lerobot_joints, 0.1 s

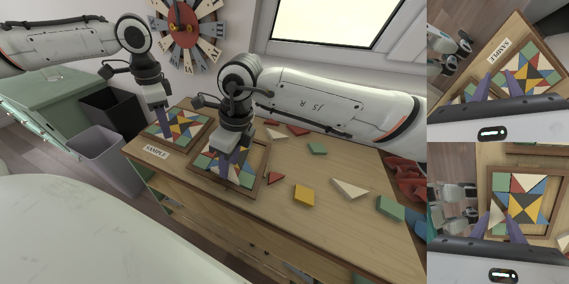R joints 94 -5 -85 85 -86 95 6, 373 103 70, -1 -1 -100, 100 -10 -1, 48. L joints 127 70 -116 115 104 -93 4, 389 340 109, 1 0 -100, 61 79 0, 41. Torso joints 295. Base. Head 27 46. Camera 142 37 425, 62 31 -72, 45 -89 0
{"right_j1.pos": 94.0, "right_j2.pos": -5.0, "right_j3.pos": -85.2, "right_j4.pos": 85.1, "right_j5.pos": -86.0, "right_j6.pos": 95.1, "right_j7.pos": 6.0, "right_grip.pos": 37, "left_j1.pos": 126.7, "left_j2.pos": 70.1, "left_j3.pos": -115.8, "left_j4.pos": 114.7, "left_j5.pos": 104.3, "left_j6.pos": -93.1, "left_j7.pos": 4.4, "left_grip.pos": 32, "t1.pos": 295.0, "forward.pos": 0.0, "left.pos": 0.0, "turn_left.pos": 0.0, "pan.pos": 26.9, "tilt.pos": 46.3}

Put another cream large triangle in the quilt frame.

{"right_j1.pos": 93.9, "right_j2.pos": -7.7, "right_j3.pos": -85.5, "right_j4.pos": 82.3, "right_j5.pos": -86.8, "right_j6.pos": 94.6, "right_j7.pos": 0.4, "right_grip.pos": 34, "left_j1.pos": 126.7, "left_j2.pos": 70.1, "left_j3.pos": -115.8, "left_j4.pos": 114.7, "left_j5.pos": 104.3, "left_j6.pos": -93.1, "left_j7.pos": 4.4, "left_grip.pos": 32, "t1.pos": 295.0, "forward.pos": 0.0, "left.pos": 0.0, "turn_left.pos": 0.0, "pan.pos": 27.0, "tilt.pos": 46.2}
